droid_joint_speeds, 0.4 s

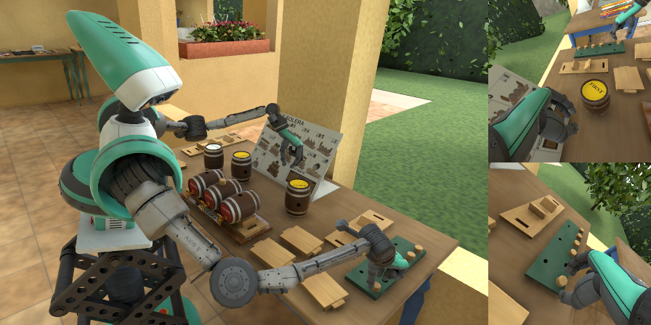R joints 47 46 -18 70 61 -66 -21, 629 -410 56, -1 0 -100, 95 31 0, 38, tips 15 21 125, 24 73 126, 7 73 125, -10 40 66, -21 39 59. L joints 74 29 -46 73 75 -79 -2, 623 110 162, -23 -15 -96, -79 61 9, 16, tips 15 -31 124, 24 -62 125, 6 -62 125, -10 -40 66, -21 -39 60. Torso joints 205. Base. Camera 60 -865 712, 32 84 -44, 94 -35 2

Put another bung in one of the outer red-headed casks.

[0.03, -0.04, -0.02, -0.07, -0.02, 0.03, -0.02, 0.61, 0.000, 0.000, 0.000, 0.000, 0.000, 0.000, 0.000, 0.000, 0.000, 0.000, 0.000, 0.000, 0.000, 0.000, 0.000, 0.00, 0.00, 0.00, 0.00, 0.00, 0.00, 0.00, 0.84, 0.000, 0.000, 0.000, 0.000, 0.000, 0.000, 0.000, 0.000, 0.000, 0.000, 0.000, 0.000, 0.000, 0.000, 0.000, 0.000, 0.000, 0.000, 0.000]
